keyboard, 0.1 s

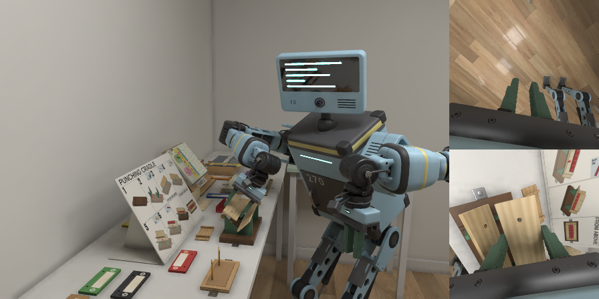R 32 460 1238, -54 83 13, -81 -56 20, 57. L 317 423 839, 0 100 1, -37 0 93, 20. Base. Camera 562, 0 19 98, 100 1 0

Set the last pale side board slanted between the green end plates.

R> f1 x10
